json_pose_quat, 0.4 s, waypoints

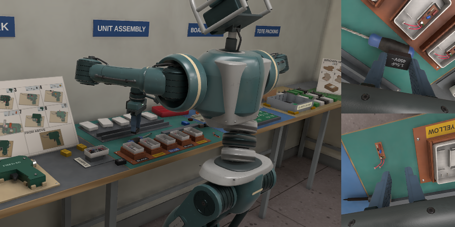R 314 -303 83, 0 0 -100, -1 100 0, 24. L 409 80 85, 0 0 -100, -50 87 0, 37. Base. Camera -705 987 618, 67 -67 -30, -68 -73 9
{"right": {"position": [0.314, -0.303, 0.083], "rotation": [0.001, -0.002, 1.000, 0.000], "gripper": 0.024}, "left": {"position": [0.409, 0.080, 0.085], "rotation": [0.000, -0.257, 0.966, 0.002], "gripper": 0.037}, "base": [0.000, 0.000, 0.000]}

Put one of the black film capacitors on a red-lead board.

{"right": {"position": [0.297, -0.395, 0.082], "rotation": [0.001, 0.002, 1.000, 0.000]}, "left": {"position": [0.366, -0.027, 0.085], "rotation": [0.000, -0.492, 0.871, -0.001], "gripper": 0.032}}
